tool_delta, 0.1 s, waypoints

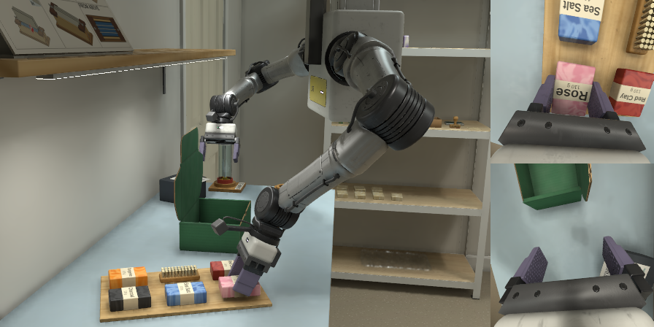R -77 349 1750, -7 87 -49, -99 0 13, 94. L -2 486 1112, -43 90 -8, -18 0 98, 55. Base. Camera 524, 0 21 98, 100 -2 0

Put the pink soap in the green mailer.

R500500500501499499500 L510500481500500500490
